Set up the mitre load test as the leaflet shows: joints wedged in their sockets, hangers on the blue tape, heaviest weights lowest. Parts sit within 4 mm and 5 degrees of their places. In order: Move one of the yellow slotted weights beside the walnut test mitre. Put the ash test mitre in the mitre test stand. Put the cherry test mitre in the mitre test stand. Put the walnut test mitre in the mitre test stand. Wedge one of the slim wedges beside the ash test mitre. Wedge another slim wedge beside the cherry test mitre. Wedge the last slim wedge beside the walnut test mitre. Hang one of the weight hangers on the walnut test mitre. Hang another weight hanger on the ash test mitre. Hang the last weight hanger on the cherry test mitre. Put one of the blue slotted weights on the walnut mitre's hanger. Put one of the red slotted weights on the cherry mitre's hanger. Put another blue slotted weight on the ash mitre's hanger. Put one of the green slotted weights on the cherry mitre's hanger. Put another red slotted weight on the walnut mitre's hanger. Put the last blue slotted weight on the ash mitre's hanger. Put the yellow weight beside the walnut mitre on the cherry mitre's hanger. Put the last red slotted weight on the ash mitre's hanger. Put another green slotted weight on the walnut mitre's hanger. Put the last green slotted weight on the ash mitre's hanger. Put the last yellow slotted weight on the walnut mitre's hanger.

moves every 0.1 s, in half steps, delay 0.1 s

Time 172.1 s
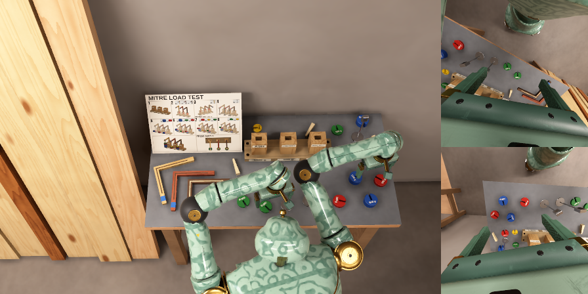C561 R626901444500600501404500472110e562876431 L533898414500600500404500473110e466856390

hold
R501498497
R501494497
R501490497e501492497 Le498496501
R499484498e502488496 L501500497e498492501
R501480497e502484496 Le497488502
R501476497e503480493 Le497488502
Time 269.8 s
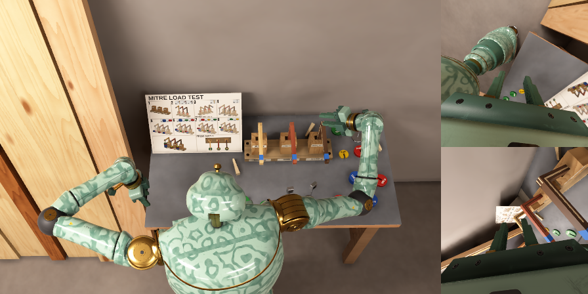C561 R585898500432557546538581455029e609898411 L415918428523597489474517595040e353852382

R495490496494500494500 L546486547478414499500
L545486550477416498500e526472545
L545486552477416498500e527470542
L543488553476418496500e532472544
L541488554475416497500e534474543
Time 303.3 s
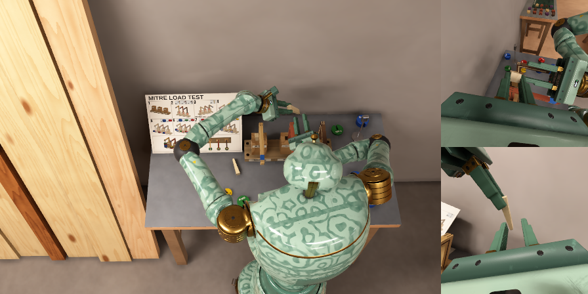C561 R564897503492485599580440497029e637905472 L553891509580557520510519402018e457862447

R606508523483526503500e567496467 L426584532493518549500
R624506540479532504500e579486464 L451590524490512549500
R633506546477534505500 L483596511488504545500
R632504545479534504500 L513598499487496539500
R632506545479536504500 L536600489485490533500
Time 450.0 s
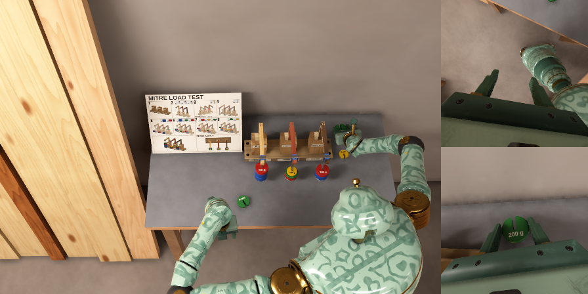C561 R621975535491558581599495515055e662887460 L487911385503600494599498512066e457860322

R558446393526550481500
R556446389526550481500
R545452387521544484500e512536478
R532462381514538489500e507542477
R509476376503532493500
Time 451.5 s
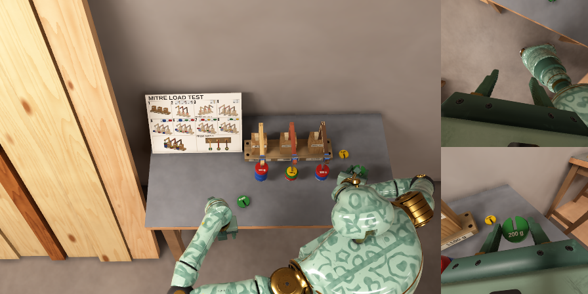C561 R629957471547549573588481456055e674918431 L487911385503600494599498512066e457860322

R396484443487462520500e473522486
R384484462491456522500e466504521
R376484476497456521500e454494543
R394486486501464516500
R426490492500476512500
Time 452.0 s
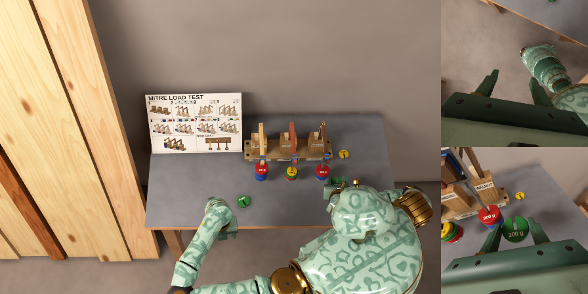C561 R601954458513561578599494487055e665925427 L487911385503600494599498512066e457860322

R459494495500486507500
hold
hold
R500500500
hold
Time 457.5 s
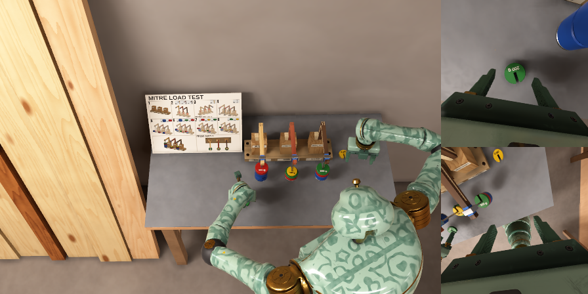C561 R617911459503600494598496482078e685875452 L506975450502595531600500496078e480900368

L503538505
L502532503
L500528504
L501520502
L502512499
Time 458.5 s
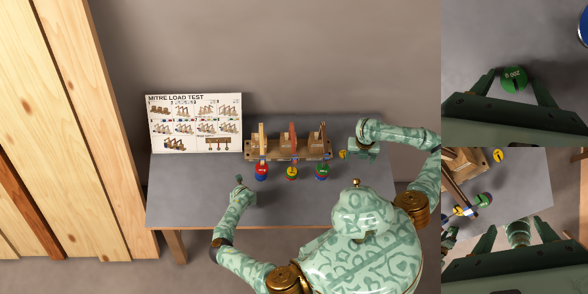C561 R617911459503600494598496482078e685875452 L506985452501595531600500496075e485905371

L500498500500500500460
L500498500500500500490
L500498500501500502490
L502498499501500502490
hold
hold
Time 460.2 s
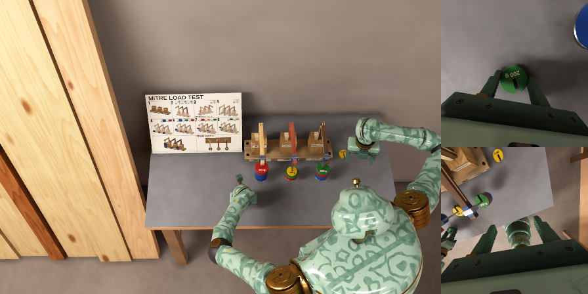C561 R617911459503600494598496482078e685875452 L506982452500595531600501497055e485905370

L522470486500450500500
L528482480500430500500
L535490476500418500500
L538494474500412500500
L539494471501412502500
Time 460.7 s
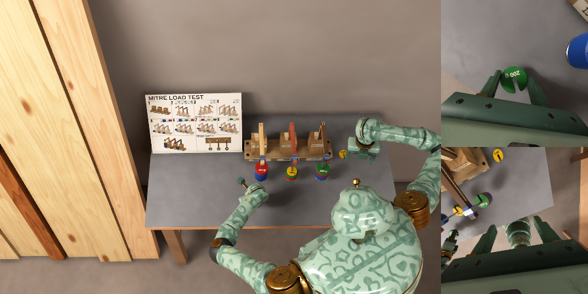C561 R617911459503600494598496482078e685875452 L513977447485595526587500550055e486905371

L537494469501410502500e544518525
L539494468500410500500
L540494470500412500500
L542496469498412501500
L542498469498414501500
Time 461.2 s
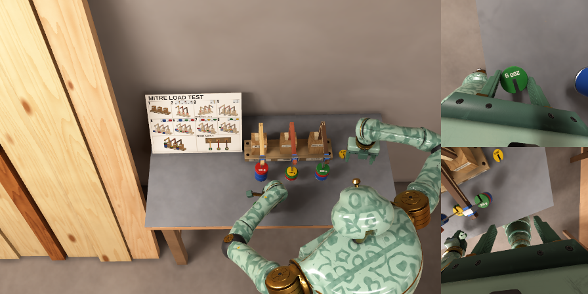C561 R617911459503600494598496482078e685875452 L523975439470595508524500597055e496911376

L540500470500418500500
L532512475500436500500
L523522483500458500500
L512534490500478500500
L505538497
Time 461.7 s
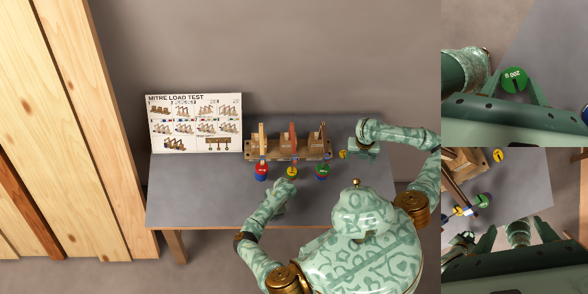C561 R617911459503600494598496482078e685875452 L531979434471595490468500595055e507914379

L499532498
L502522499
L502510499500500500500
hold
hold
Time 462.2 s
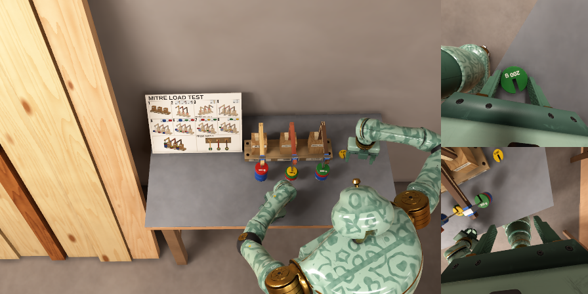C561 R617911459503600494598496482078e685875452 L531985433471595489466500594055e510916379

hold
L500500500500500500523
hold
hold
hold
L500486500
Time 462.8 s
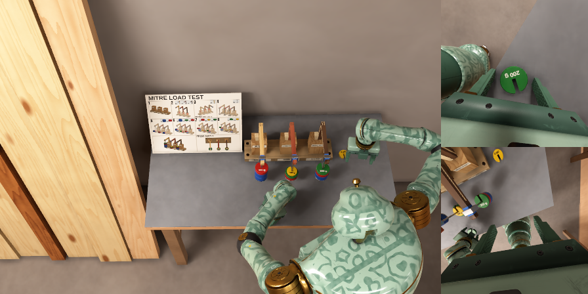C561 R617911459503600494598496482078e685875452 L531985433471595489466500594078e510916379

L503460501501504502500
L503452501503516505500
L500462500505536508500
L496478498507552512500
L494488499512564516500
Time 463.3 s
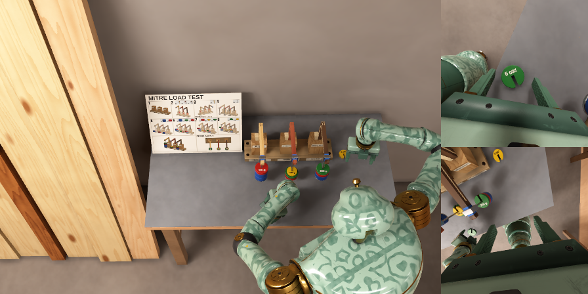C561 R617911459503600494598496482078e685875452 L531977434466594498483496599078e506915379

L494494499513572518500
L496494498513574518500
L496492498512574519500e449480483
L498494497513574518500e448474485
L499494498512574516500
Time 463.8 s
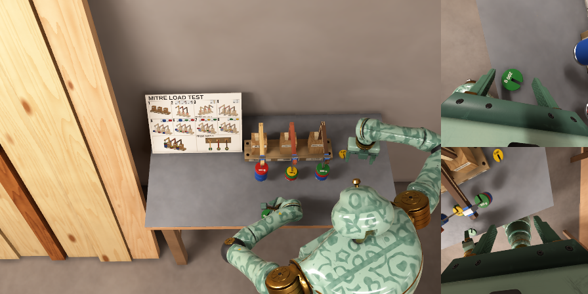C561 R617911459503600494598496482078e685875452 L530975433461586534549487587078e496913373

L501492497512572516500
L502492496513572518500
L506494494512572516500
L506494494512574516500
L506492494512572516500e459446495
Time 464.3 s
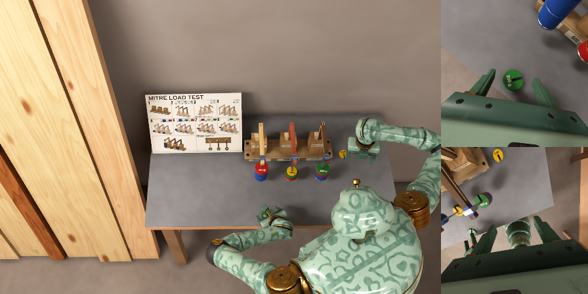C561 R617911459503600494598496482078e685875452 L531973433482575563593492536078e483904369

L506494494510560512500
L504496495508544509500
L502498496503524505500
L501498497501510502500
hold
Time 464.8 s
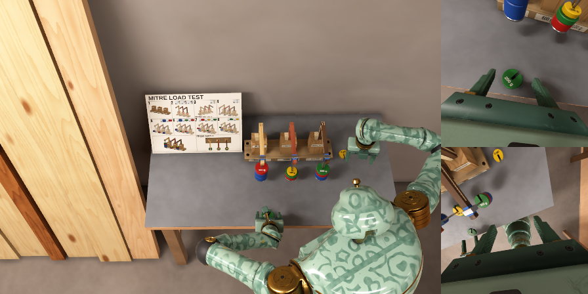C561 R617911459503600494598496482078e685875452 L532972431503570572600500496078e475894368

hold
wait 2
L500520512
L500540519
L501548521
L502542515
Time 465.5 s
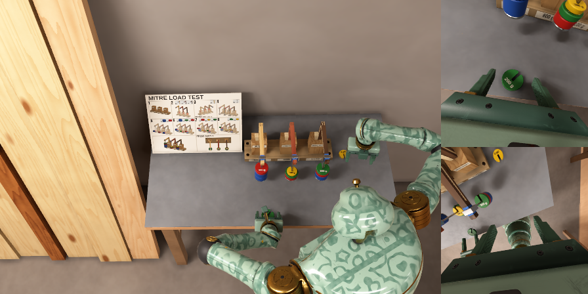C561 R617911459503600494598496482078e685875452 L532976433504570572600500495078e477896369

L502530511
L500520504
hold
hold
hold
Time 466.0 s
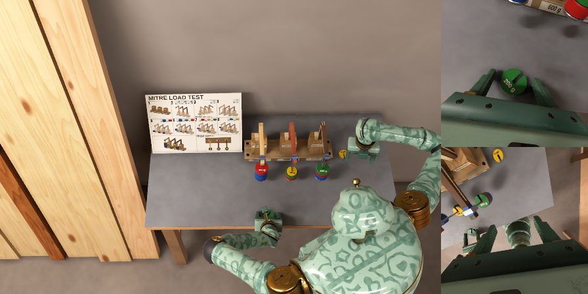C561 R617911459503600494598496482078e685875452 L532984436503570572600500495078e481900370

L500500500501502502460
L500500500501502502460
L500500500500500500460
L500500500500500500490
L500500500500500500490
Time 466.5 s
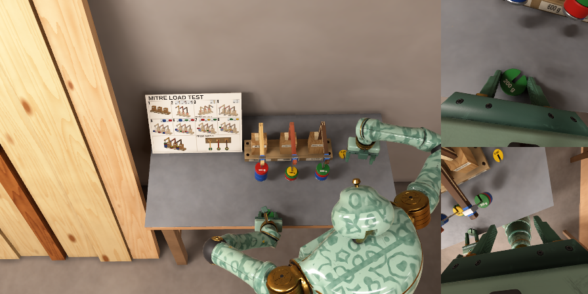C561 R617911459503600494598496482078e685875452 L532984436504569572600501494055e481900370

L500500500500500500490
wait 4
L500478500500498500500
L498454504500494500500
L494430520502482499500e490468514
L488418538502468499500
L483408556500452500500
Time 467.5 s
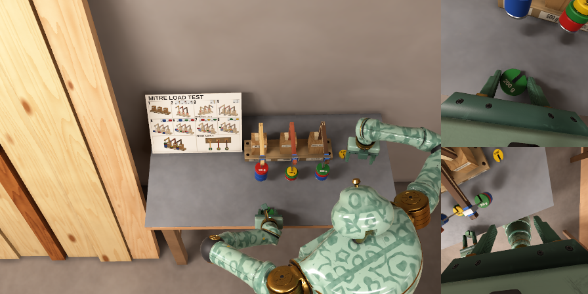C561 R617911459503600494598496482078e685875452 L531976438500569572600500501055e479896371

L478398566500440500500
L475396570501436502500
L478402566501438502500e548488555
L485424547501452502500e543488546
L491448531501468502500e530490533
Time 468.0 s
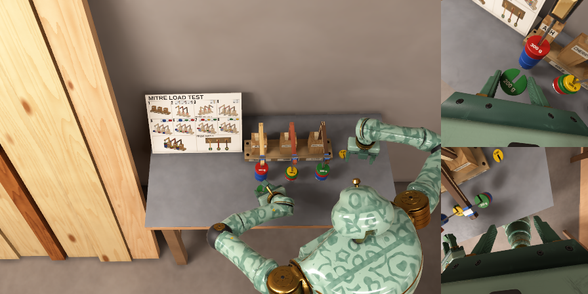C561 R617911459503600494598496482078e685875452 L526951453465570563588500548055e486892381

L495474515
L499488506502494499500
hold
hold
hold
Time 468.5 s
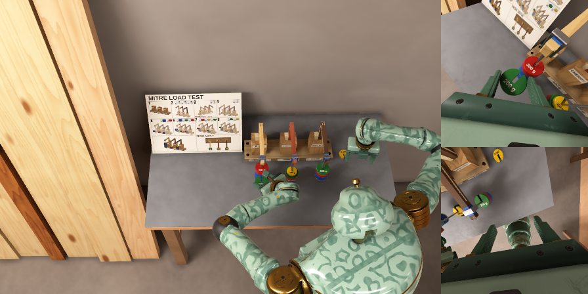C561 R617911459503600494598496482078e685875452 L524945457457570557579500561055e490891386

hold
L500500500
hold
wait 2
L502496522498504501500
L506494543497508499500
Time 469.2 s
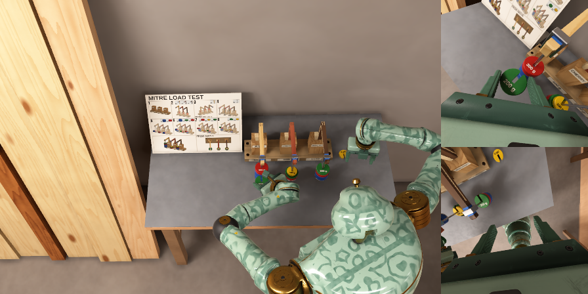C561 R617911459503600494598496482078e685875452 L524945458457570557579500561055e490891386

L506494548499508498500
L505496542500506500500
L503496536
L500498531
L501500528
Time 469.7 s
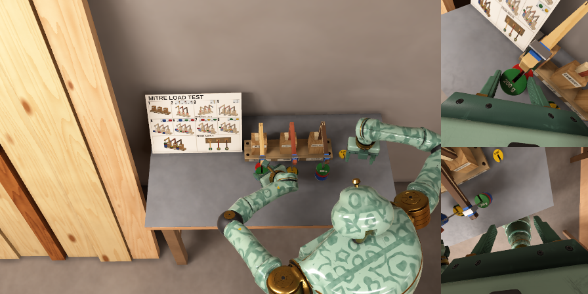C561 R617911459503600494598496482078e685875452 L525944469459570558582501557055e494889390

L501500528
L503498527
L502500522
L500504512
L501506502
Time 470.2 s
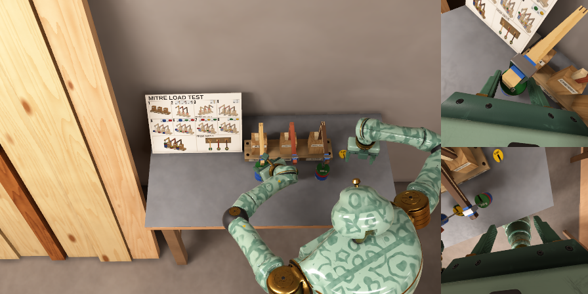C561 R617911459503600494598496482078e685875452 L525945476459571558582501557055e499888393

L499506498
hold
hold
L501502502
hold
hold
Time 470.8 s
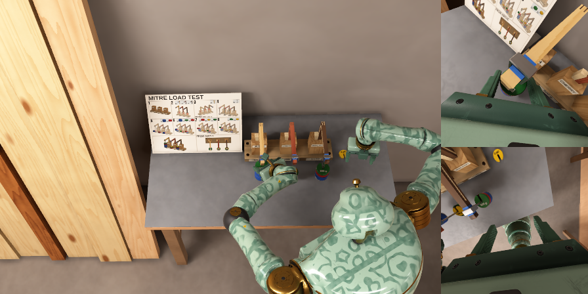C561 R617911459503600494598496482078e685876452 L525946476459570559582500557055e499889393

L500504500497500499523
hold
hold
hold
R500500500502502499488 L501498497
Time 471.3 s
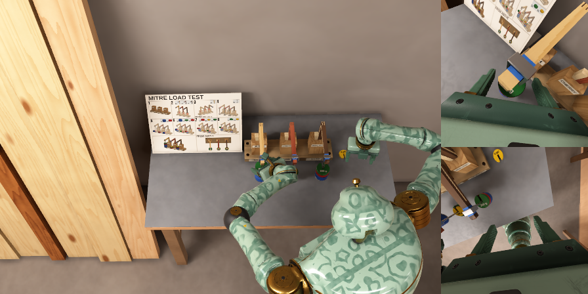C561 R617911459503600494598496482078e685876452 L525946476460571558582501557078e499889393

R502530522502526499500 L511494479
R506566551502556499500 L525490456
R510588565504576500500 L515484434495496496500
R510592569506580499500 L495474416489494490500
R509592570504580500500 L465464404482490483500e427476459
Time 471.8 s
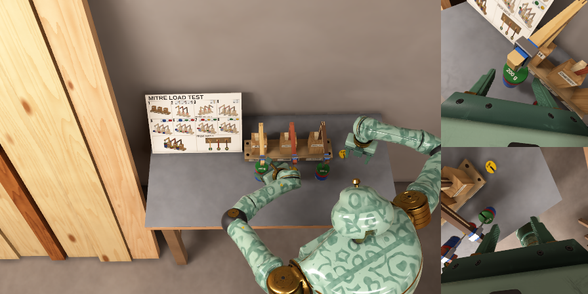C561 R618923468502600494587495451066e685880450 L529944468460572557582500557078e496890391

R508590568504580500500 L445460393477488479500e417464446
R509590570506580499500 L437458388475486478500e414458434
R510592572506580499500 L437454384473486479500
R510594572506580499500 L437454384472486478500
R510594572506582499500 L436454382472484478500
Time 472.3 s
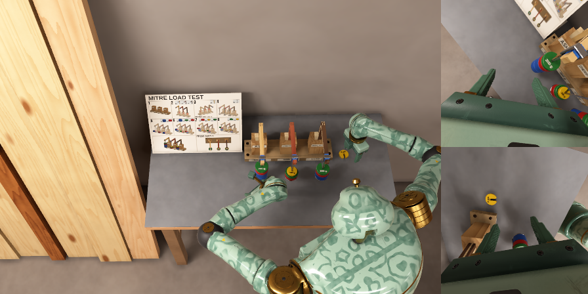C561 R620947487500600496532496405066e681890449 L516934441470587539576497565078e475881376

R509590570506580499500 L436454382472484478500
R510586565506576499500 L438452386472486478500
R509570551506560499500 L438450383472486478500
R505546537506542499500 L438452383472486478500
R503522519504522500500 L439452385473486477500
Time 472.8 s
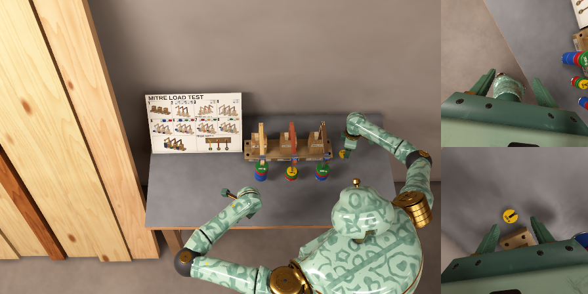C561 R623969504500600498467498406066e669900450 L500922411485598515567499574078e460868348

R500508507 L443452390475486478500
R500502500503502501500 L456462412479490482500
R500500500 L472474440485494488500
L484486470491496494500
L493494488493498497500
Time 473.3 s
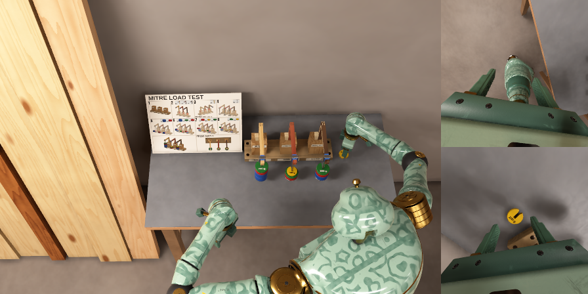C561 R623973506500600500457500410066e667902450 L488912386502600497560501580078e457861322

hold
hold
R497516499 L502498499
R494534501
R494544501
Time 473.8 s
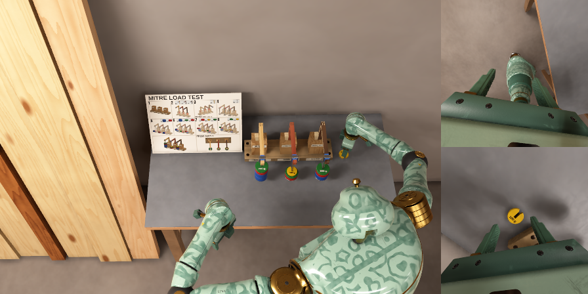C561 R623974506500600500457501410066e666902450 L487911385503600494559503581078e457861321

R497542502
R497536499500500500500
R499530498
R500520500
R500514500
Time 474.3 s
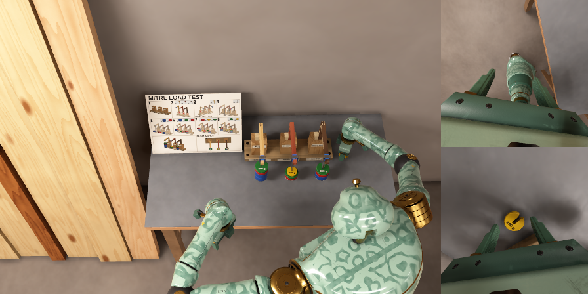C561 R622984507500600500457500410066e660906450 L487911385503600494559503581078e457861321

hold
hold
hold
R502500499500500500460
R500500500500500500460
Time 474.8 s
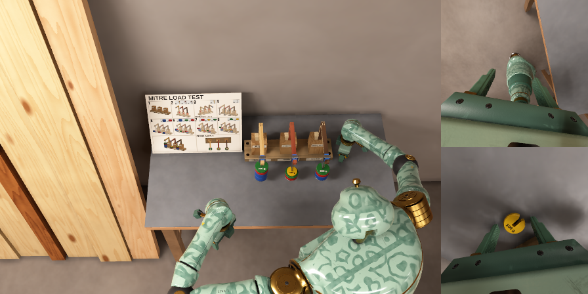C561 R622986507500600500457500410066e659907450 L487911385503600494559503581078e457861321

R500498500500500500460
R500498500500500500490
R500498500500500500490
R500498500500500500490
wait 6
R502498499
hold
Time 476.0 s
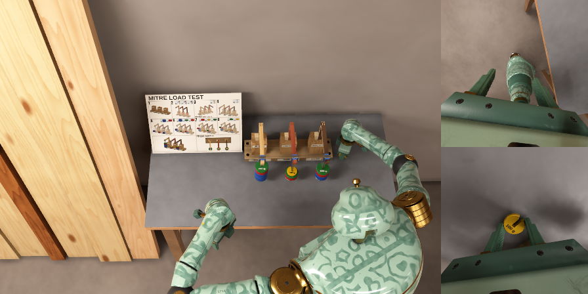C561 R622986507501600500457500410043e659907450 L487911385503600494559503581078e457861321

hold
hold
R501476497500498500500
R502450492500492500500
R505432473498472501500
R509422454498450501500
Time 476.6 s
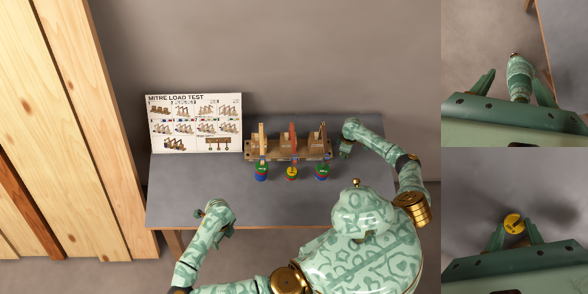C561 R622981506501600500459500409043e663905450 L487911385503600494559503581078e457861321

R512414433497430499500
R514410420494416499500
R512416414494408499500
R509430416494408499500
R501452419496408500500
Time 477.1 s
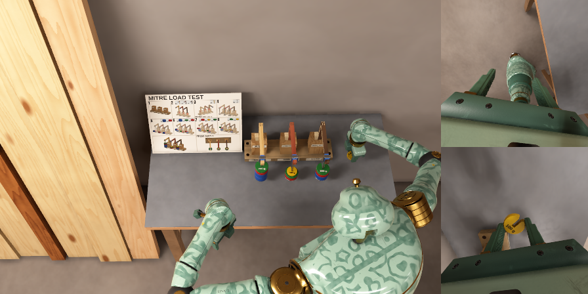C561 R625959489501600500521500402043e682894446 L487911385503600494559503581078e457861321

R493474422496408500500e528486485
R484502422496408500500e514508484
R477526425497408499500
R466550427498408501500
R458566429498410501500
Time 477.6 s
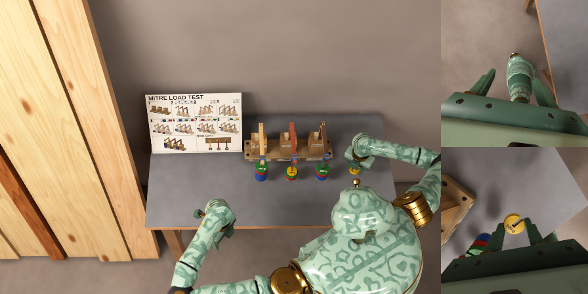C561 R622956469501600499587499450043e689892442 L487911385503600494559503581078e457861321

R459574434498414501500
R462576439499420503500
R470570453499438503500
R480562468501458502500
R490552485501478502500
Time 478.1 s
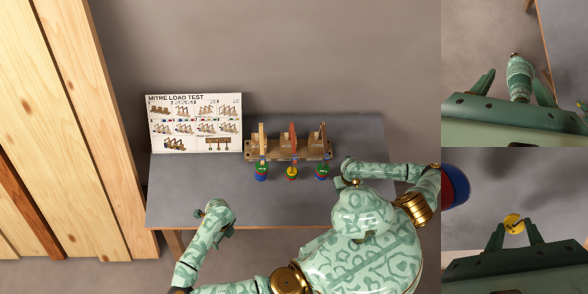C561 R613975453501600499598499521043e682906438 L487911385503600494559503581078e457861321

R496546493
R501532497
R500520500
hold
R502502499
